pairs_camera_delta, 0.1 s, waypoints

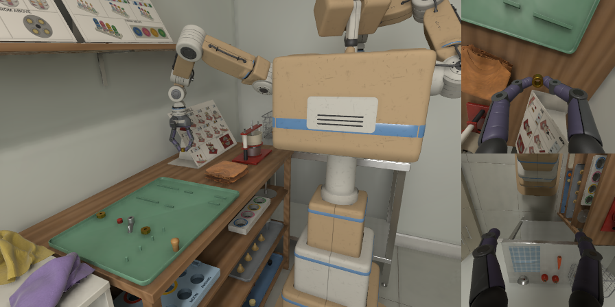R 497 -233 1176, 5 94 32, -88 -11 46, 126, tips 0 -74 146, 0 74 147. L -207 -23 1248, 4 95 32, -99 -1 16, 13, tips 0 15 145, 0 -15 146. Base. Camera 518, -5 -94 -33

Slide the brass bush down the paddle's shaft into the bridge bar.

R: position x=+0 y=+0 z=+0 rotation rx=+0.1 ry=+0.0 rz=+0.1 thumb thumb_x=+0 thumb_y=+0 thumb_z=+0 index index_x=+0 index_y=+0 index_z=+0 | L: position x=+18 y=-20 z=+16 rotation rx=+0.0 ry=-3.3 rz=-1.7 grip=-13 thumb thumb_x=+0 thumb_y=-12 thumb_z=-5 index index_x=+0 index_y=+18 index_z=-7 | base forward=+1 left=+0 turn_left=+0.0
